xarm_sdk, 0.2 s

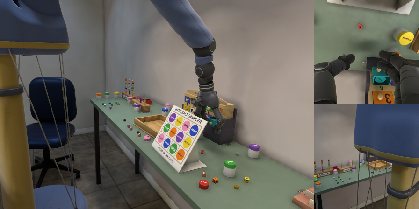R 477 -869 111, 25 -6 -96, 26 97 1, 58, tips 0 -41 177, 15 40 178, -15 40 178. Base. Camera -338 -1343 442, 68 68 -26, 72 -70 4
arm.set_servo_cartesian([477.3, -869.4, 110.8, 179.7, 15.2, 165.1])
arm.set_gripper_position(323)
arm.move_thumb(0.0, -40.9, 176.6)
arm.move_index(15.2, 39.5, 178.2)
arm.move_middle(-15.2, 39.5, 178.0)
base.move(0.0, 0.0, 0.0)

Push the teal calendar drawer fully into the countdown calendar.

arm.set_servo_cartesian([492.8, -873.3, 110.9, 179.8, 15.2, 165.0])
arm.set_gripper_position(326)
arm.move_thumb(0.0, -41.4, 176.7)
arm.move_index(15.2, 39.8, 178.2)
arm.move_middle(-15.2, 39.9, 178.1)
base.move(-0.1, 0.0, 0.0)
